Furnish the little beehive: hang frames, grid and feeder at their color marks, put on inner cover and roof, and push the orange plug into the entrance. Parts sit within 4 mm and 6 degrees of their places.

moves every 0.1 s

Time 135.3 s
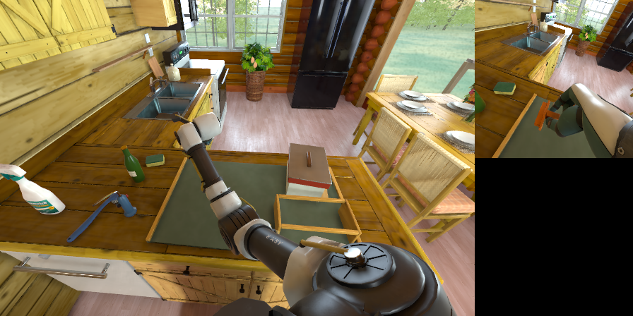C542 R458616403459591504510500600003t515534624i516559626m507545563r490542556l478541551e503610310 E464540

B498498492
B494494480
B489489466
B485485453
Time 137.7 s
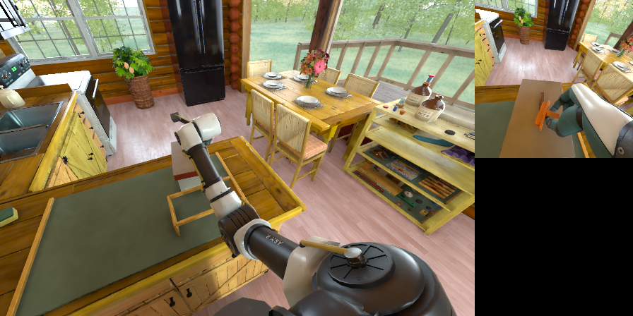C542 R458616403459591504510500599003t515534624i516559626m507545563r490542556l478541551e503610310 E464540

R501498499
R505497500500498500500
R510495502500496500500
R519494506500493500500
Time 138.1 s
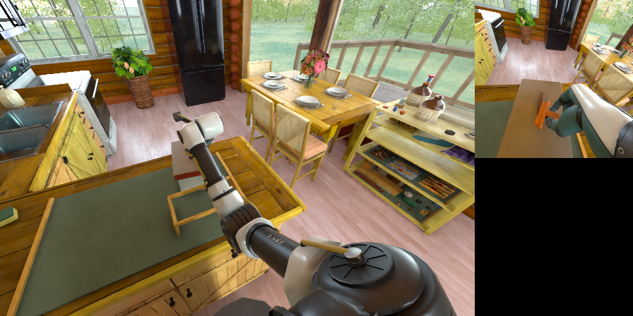C542 R460616404459591503507500600003t515534624i516559626m507545563r490542556l478541551e505610311 E464540

R529493510499490500500
R539496515499486500500
R544502517499484500500t502509497r500501500
R540518514499485500500
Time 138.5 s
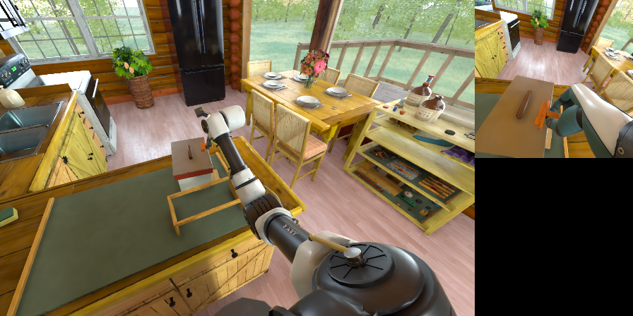C542 R475616409460591495489501599003t515534624i516559626m507545563r490542556l478541551e521608319 E464540

R530532510499488500500
R516544505
R505548501500498500500
R498551498
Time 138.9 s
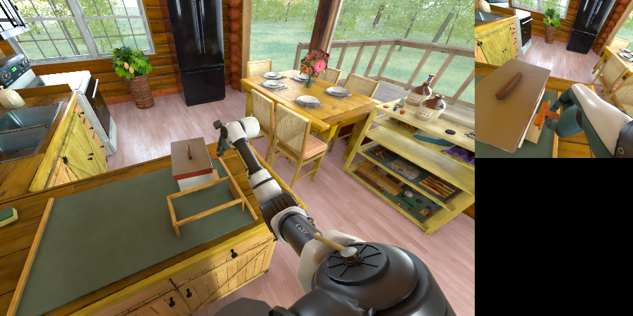C542 R483632412460591489478503598003t516533624i516558626m507545563r490543556l478541551e530609318 E464540

R496550497
R493546496
R491540495
R491527496
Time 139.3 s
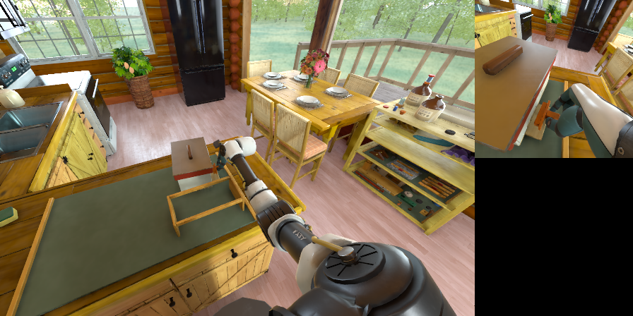C542 R481652411460591489478503598003t516533624i516558626m507545563r490543556l478541551e527613315 E464540

R494514497
R497504498
R499501498
hold
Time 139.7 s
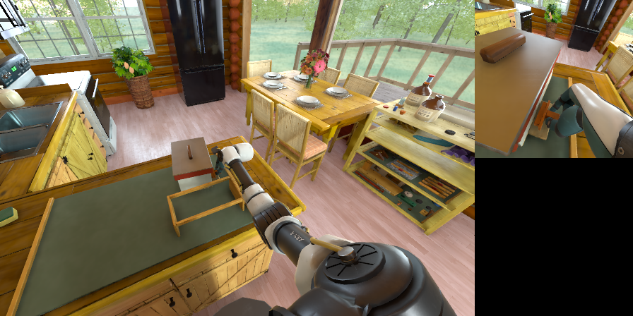C542 R479657410460591489478502598003t516533624i516558626m507545563r490543556l478541551e525614314 E464540

hold
hold
R499500498501499501500
R499501498502498501500
R499502498502498501500
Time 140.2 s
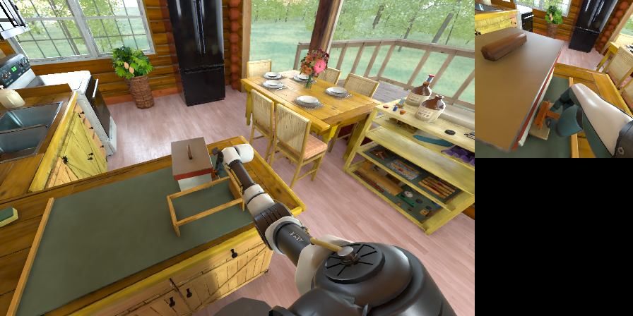C542 R479657410460591490477501597003t516533624i516558626m507545563r490543556l478541551e526614314 E464540

R499501498502499501500
R499500498501499501500
R500499498
hold
